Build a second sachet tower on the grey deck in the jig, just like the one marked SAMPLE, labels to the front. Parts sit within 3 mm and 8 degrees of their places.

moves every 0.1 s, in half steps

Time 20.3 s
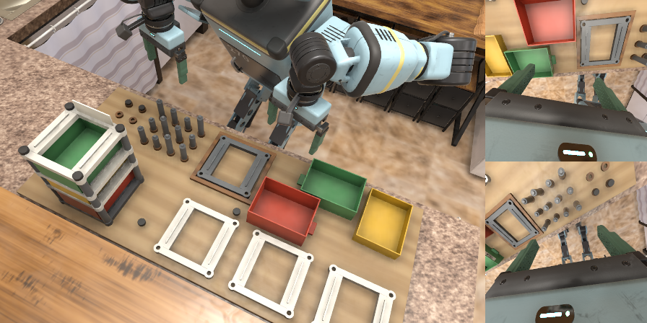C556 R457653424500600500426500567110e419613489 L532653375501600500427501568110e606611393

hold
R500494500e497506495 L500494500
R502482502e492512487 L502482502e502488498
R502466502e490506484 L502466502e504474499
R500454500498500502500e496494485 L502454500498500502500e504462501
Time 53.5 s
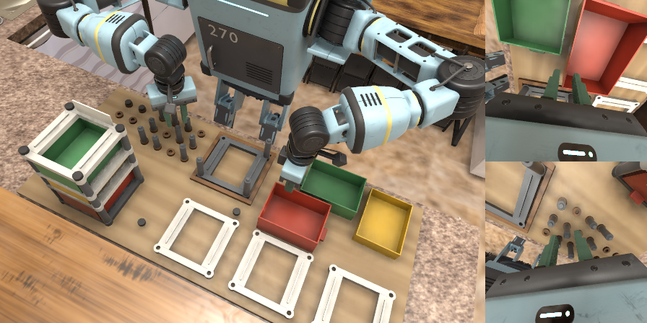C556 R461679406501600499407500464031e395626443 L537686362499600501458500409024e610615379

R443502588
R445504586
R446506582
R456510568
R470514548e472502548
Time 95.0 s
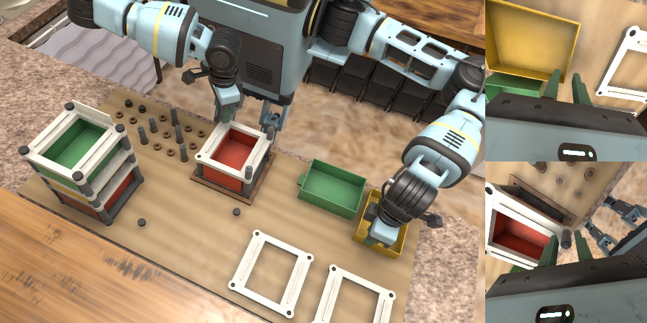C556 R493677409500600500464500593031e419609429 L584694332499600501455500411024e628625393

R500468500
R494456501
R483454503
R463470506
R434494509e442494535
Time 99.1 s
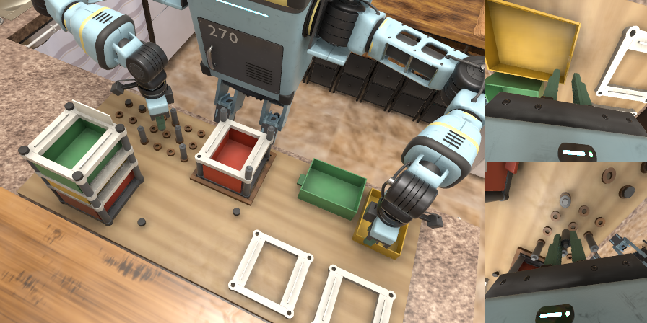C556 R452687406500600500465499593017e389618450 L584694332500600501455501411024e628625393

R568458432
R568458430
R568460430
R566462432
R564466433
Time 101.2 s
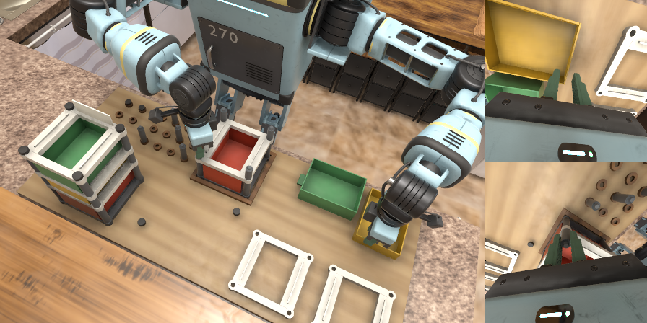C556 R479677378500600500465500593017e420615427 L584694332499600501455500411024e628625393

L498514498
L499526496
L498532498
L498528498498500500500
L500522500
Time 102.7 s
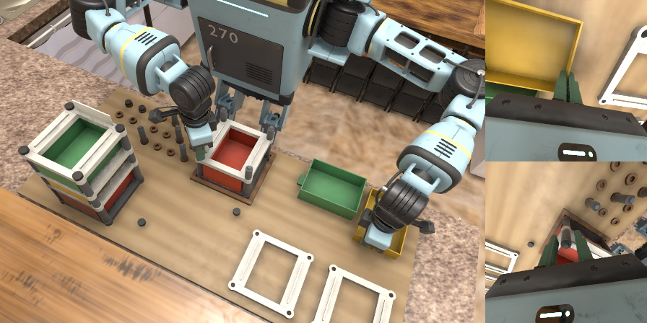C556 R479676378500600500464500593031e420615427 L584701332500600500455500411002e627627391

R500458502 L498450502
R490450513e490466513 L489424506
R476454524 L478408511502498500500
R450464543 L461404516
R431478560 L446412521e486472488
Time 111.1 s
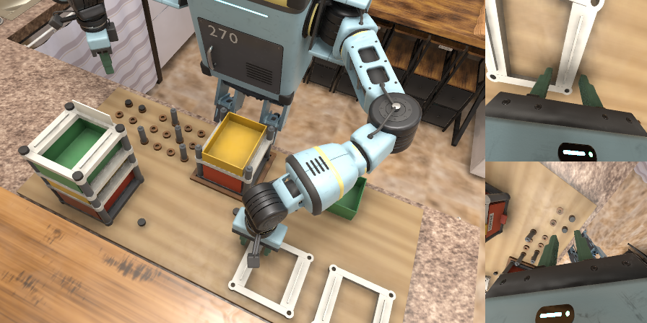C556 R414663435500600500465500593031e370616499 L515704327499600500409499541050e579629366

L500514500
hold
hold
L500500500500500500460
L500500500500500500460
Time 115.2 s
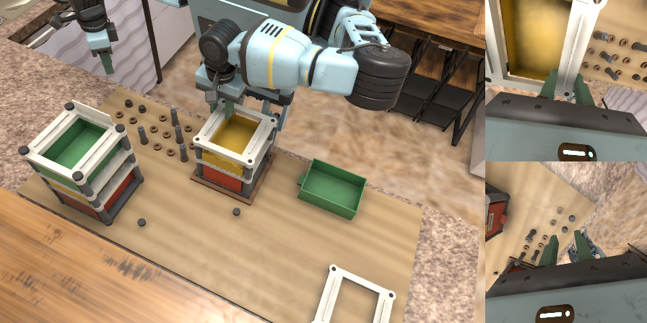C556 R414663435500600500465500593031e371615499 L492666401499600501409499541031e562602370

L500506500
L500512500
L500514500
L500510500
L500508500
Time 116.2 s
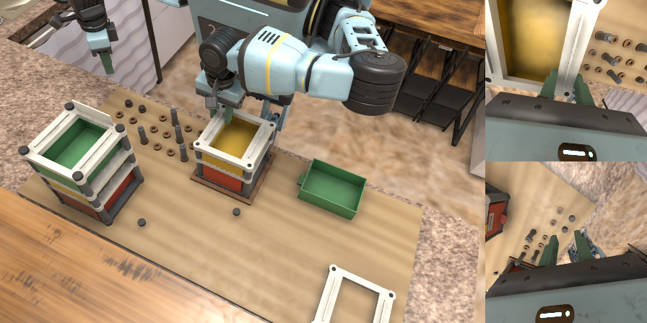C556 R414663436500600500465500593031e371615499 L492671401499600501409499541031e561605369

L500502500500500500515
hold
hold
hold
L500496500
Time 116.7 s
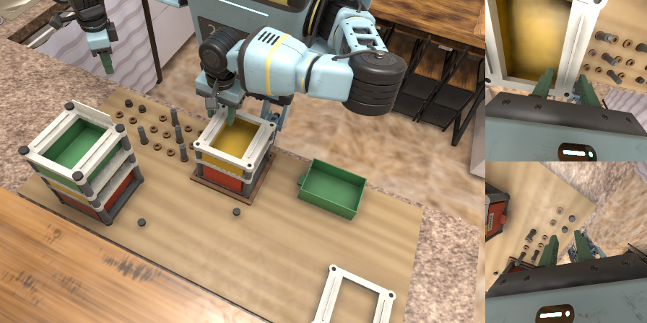C556 R414663436500600500465500593031e371615499 L492671401499600501409499541046e561605369

L500478500
L498458500
L479458505
L456470511e458478511
L428494517e427490514
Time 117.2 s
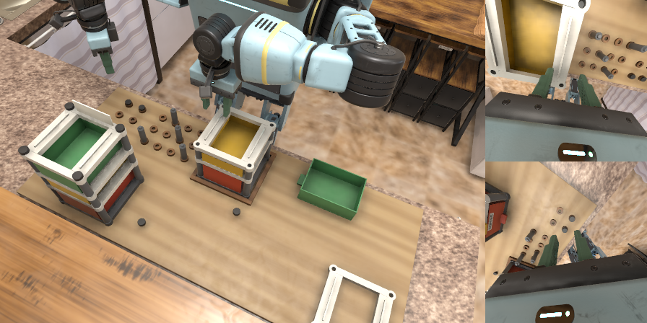C556 R415663436500600500465500593031e371615499 L487663402499600501409499541046e557600371

L408518519500500500486e408506515
L405540521e404520519
L412556520e410532520
L431570515e428540517
L452582510e445546511
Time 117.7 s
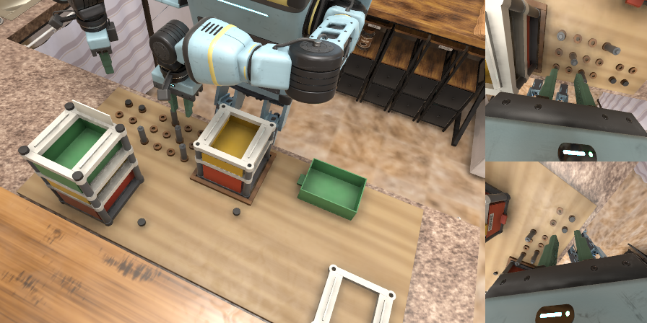C556 R414663436500600500465500593031e370615499 L464675407500600501409500541032e533606375

L473570506
L489550502
L498526500
hold
hold
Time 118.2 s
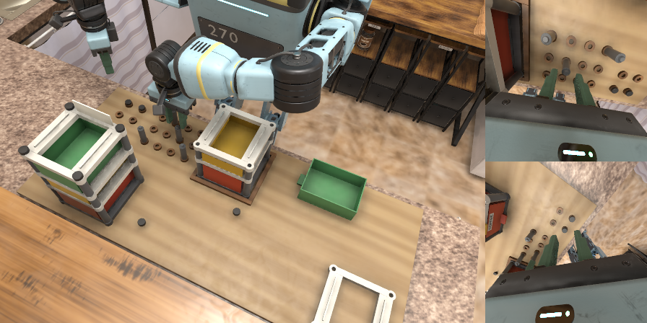C556 R414663436500600500464500593031e371615499 L461686408500600501409499541032e529613376

hold
L500516500
L500534500
L500540500
L498536500
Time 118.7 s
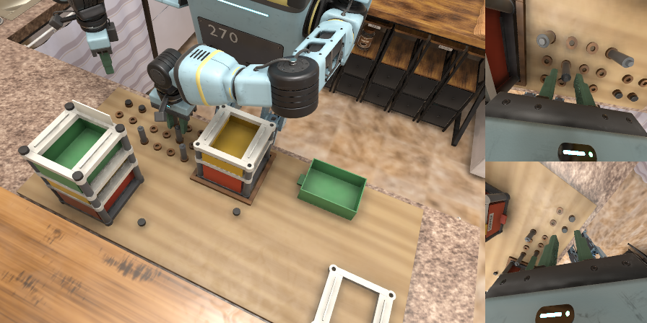C556 R414663436500600500465500593031e370615499 L461692408500600501409499541032e528616376

L500526500
L500516500
L500508500
hold
hold
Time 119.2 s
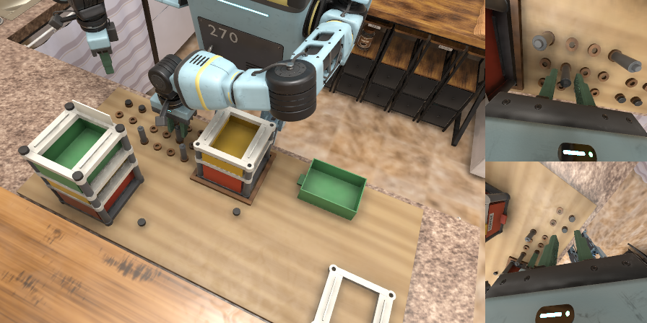C556 R414663436500600500465500593031e370615499 L461695408499600501409499541032e527618376

L500500502500502500468
hold
hold
hold
L500496500
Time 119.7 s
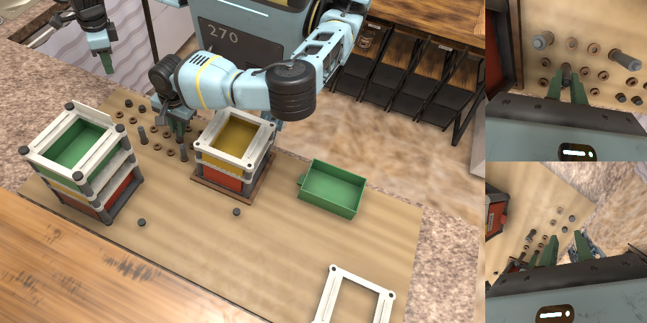C556 R414663436500600500465500593031e370615499 L461695408500600501409499542017e527618376

L502474500
L502446498
L507418497
L513400496
L525394494e535438500
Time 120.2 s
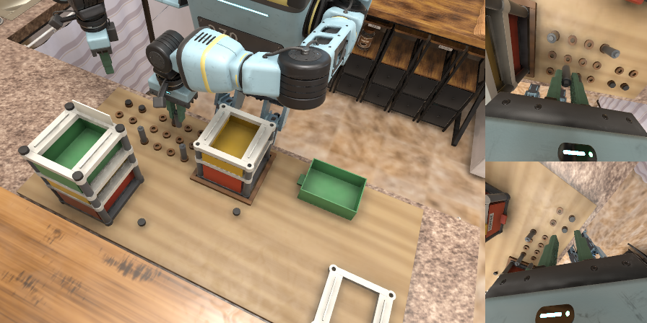C556 R414663436500600500465500593031e370615499 L463676408499600501409499542017e531610376

L538396492e545440497
L552406490502498498500e558450493
L567420487e568460491
L582438481e585470488
L595456479e598480486
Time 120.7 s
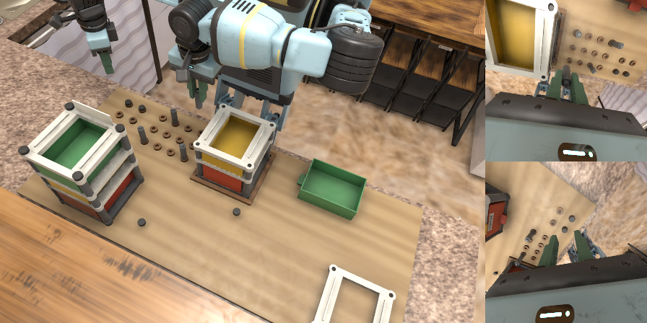C556 R414663436500600500465500593031e371615499 L480654404499600501409499541017e549597374

L605476479
L609490477
L611496476
L611502478e619516503
L609506477e615520513
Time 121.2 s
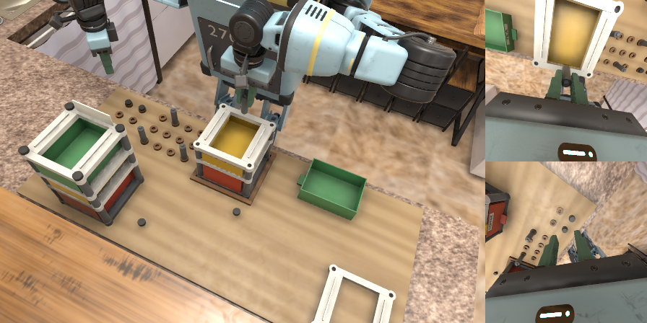C556 R414663435500600500465500593031e370615499 L509652398499600501409499541017e579598372

L601510478e611526518
L578514484
L550516490
L523510496
hold
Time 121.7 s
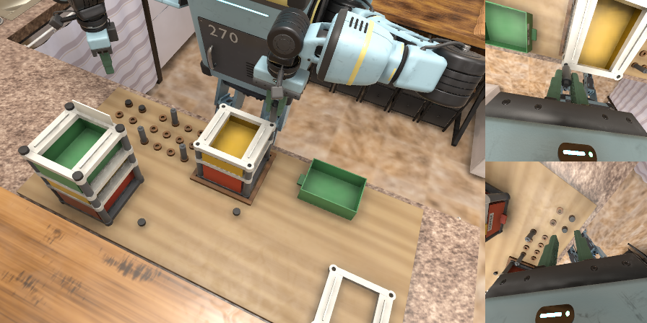C556 R414663436500600500465500593031e370615499 L524655395500600501409499541017e599604375

hold
hold
L500510498
L498520498
L498520498
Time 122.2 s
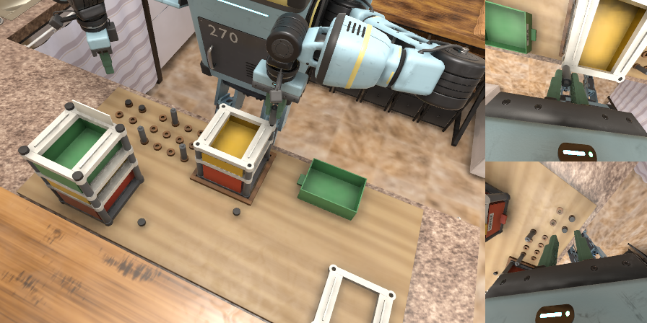C556 R414663436500600500465500593031e370615499 L524658395500600501409499541017e598605375

L500514500
L500512500
L500512500
hold
hold
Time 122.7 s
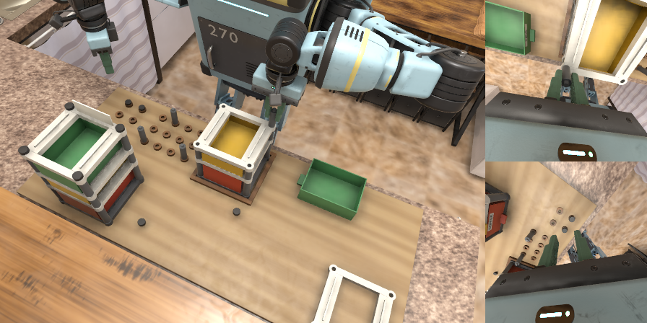C556 R414663436500600500465500593031e370615499 L524660395500600501409499541017e598607375

L500504500500500500514
hold
hold
hold
L500496500
L500478500
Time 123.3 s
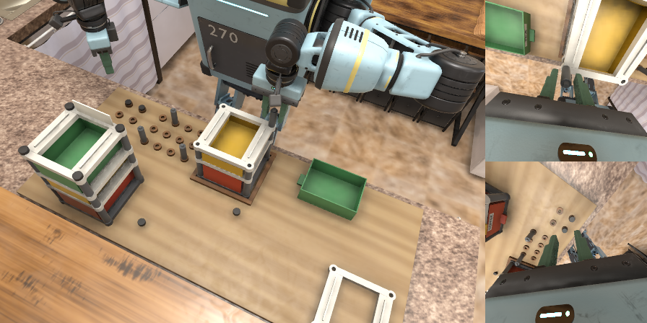C556 R414663436500600500465500593031e370615499 L524660395500600501409499541031e598607375

L498458500
L488446498500494500500e491466507
L474448500500486500500
L441468498500476500500
L414494496500466500500
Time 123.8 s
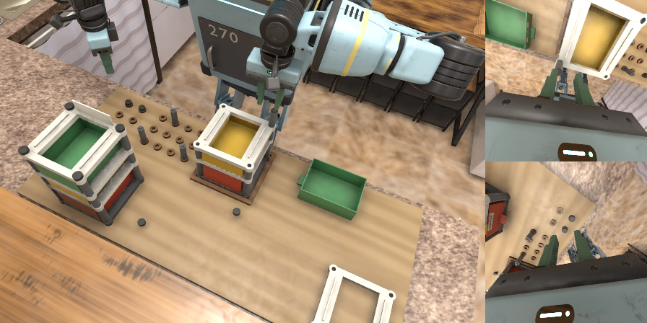C556 R415663436500600500465500593031e370615499 L518649395499600501405499532031e592599375

L400510494500458500500e397476485
L398516493500452500500e400478492
L399518496500450500500e399482498
L399520498500448502500
L397522495500446502500
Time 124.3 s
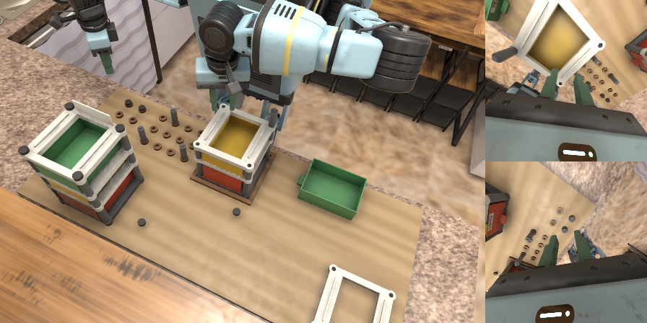C556 R414663436500600500465500593031e370615499 L491653393500600502401500488031e564594372

L402522494498448502500
L414536496498450502500
L430552497500454502500
L448572496500454502500e446522505
L464588496500454502500
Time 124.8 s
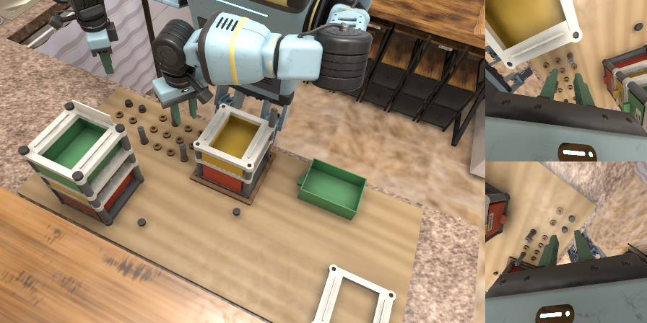C556 R414663436500600500465500593031e370615499 L469664392500600501416501445031e543597375

L478596498500458502500
L488594498500464500500
L494572499500474500500
L498548500500484502500
L500524502
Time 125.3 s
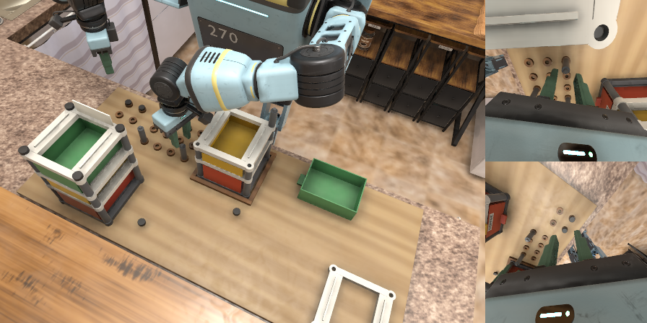C556 R414663435500600500465500593031e370615499 L466685392500600502436501423031e537607374

L502508500500498500500
hold
hold
L500518502
L500534502
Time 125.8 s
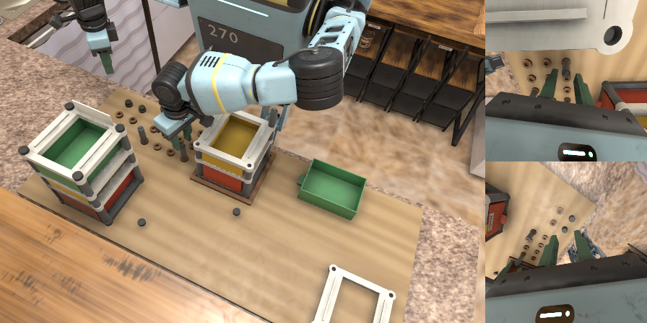C556 R414663436500600500465500593031e370615499 L466689393500600502437501423031e537608373

L500540502
L498534498498500500500e489510502
L500526500
L500514500
L500508500
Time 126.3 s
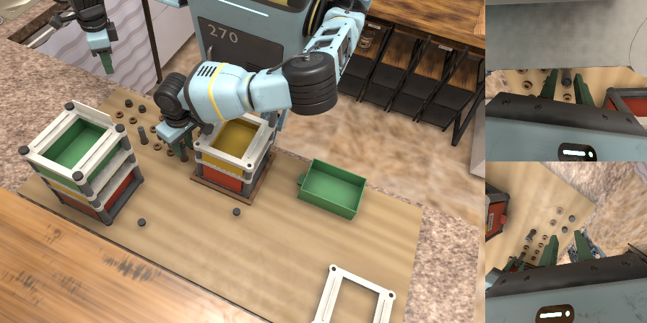C556 R414663436500600500465500593031e370615499 L466695393500600501437501423031e535611374

hold
hold
L500500500500500500469
hold
hold
hold
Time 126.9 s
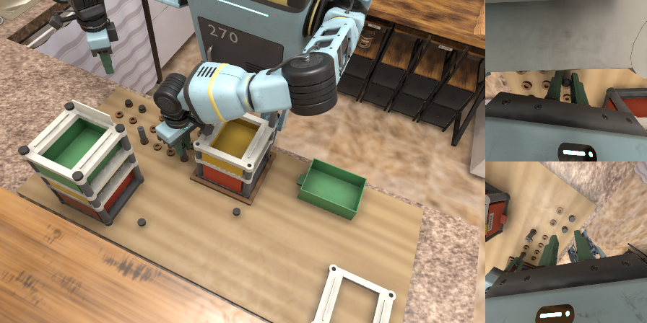C556 R414663436500600500465500593031e370615499 L466696392500600501437501423017e535611374

L500496500
L500476500
L500450500
L502422498
L504402499
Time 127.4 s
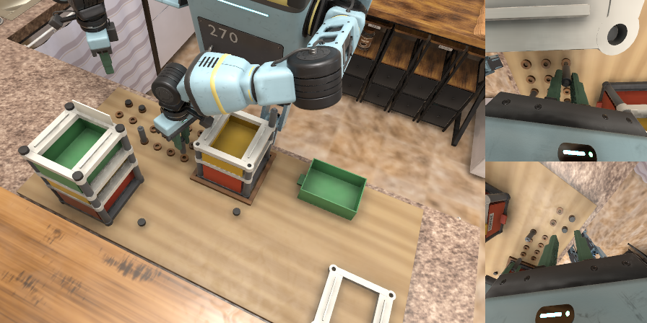C556 R414663436500600500465500593031e370615499 L466686392500600501436501423016e537606374

L509390495
L513392492e529444511
L521396485
L530406481
L543432471
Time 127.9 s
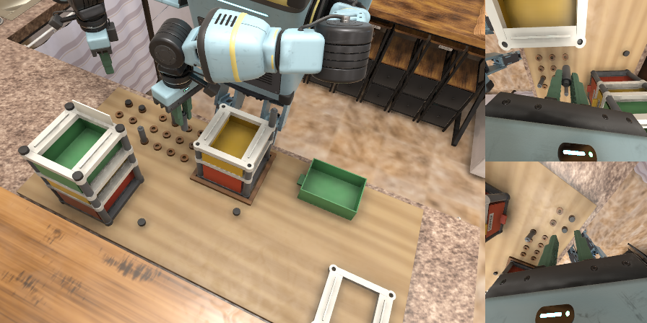C556 R414663436500600500465500593031e370615499 L471658389500600501437500423016e546593376

L559460463
L575484452
L586494443e587504488
L591500440e593510491
L591500440e592514495
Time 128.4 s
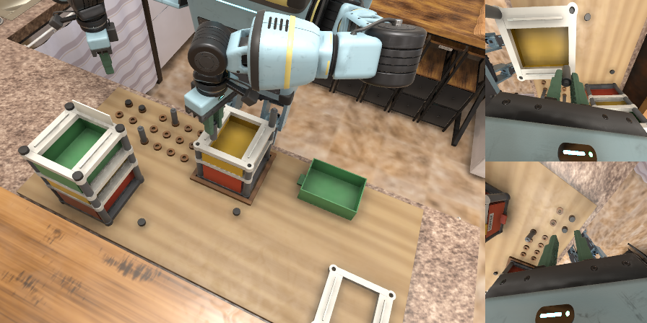C556 R414663435500600500465500593031e370615499 L491652376499600501436500423016e568593373

L588502444e587516500
L582508447e581518503
L561512459
L536518476
L516510490
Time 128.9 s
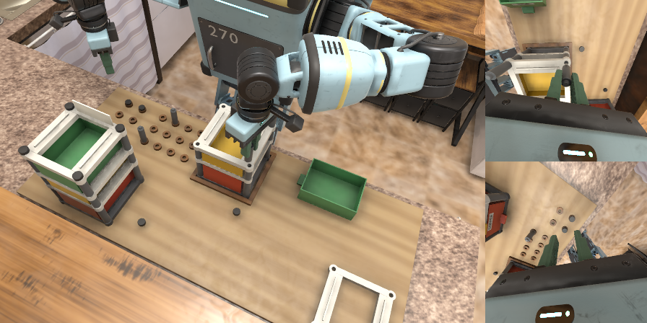C556 R415663435500600500465500593031e370616499 L509655364499600501436500423016e585598373

hold
hold
L498500500
hold
hold
L500510500
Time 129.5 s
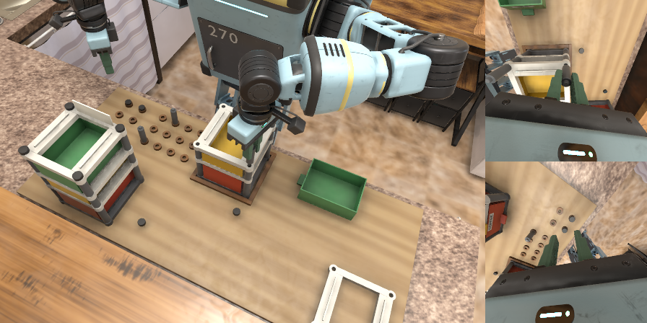C556 R414663436500600500465500593031e370616499 L510655364500600501436500423016e586598373

L500518500
L500520500
L500514500
L500512500
L500510500
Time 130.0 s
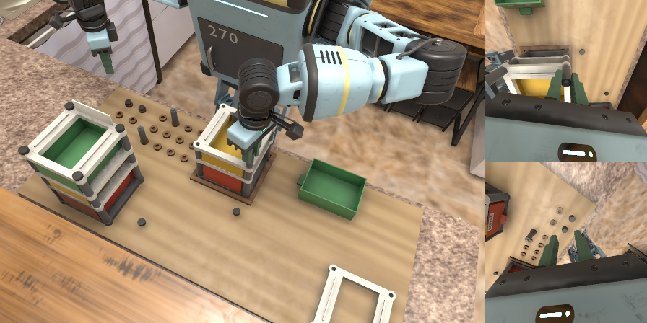C556 R414663436500600500465500593031e370616499 L510660364500600501436500423016e586600373

L500508500
hold
hold
L500504500500500500514
hold
hold
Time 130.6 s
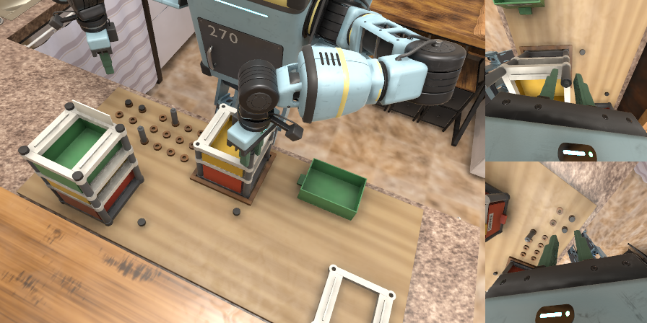C556 R414663435500600500465500593031e370616499 L510660364500600501437500423030e586600372

hold
R509504497 L500488500
R523514494 L500466500
R545526487 L505458495
R566536480e508492438 L512468488
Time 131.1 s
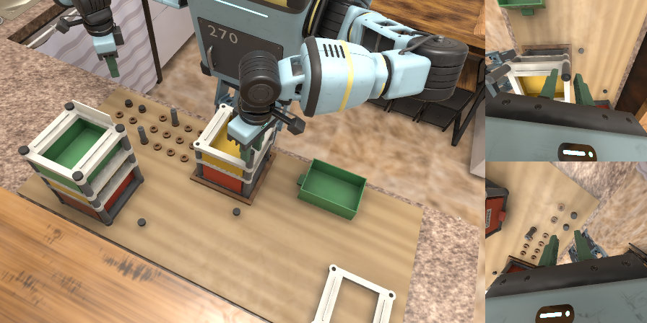C556 R419666434500600500465500594031e371615494 L510655363500600500436500423030e586598373

R579542476e515492421 L529494472500496500500
R583542475e521498412 L548524455500492500500
R583544475e525504409 L562552445502488500493
R581544475 L568560444502488500500
R579542476 L574564457500486500500
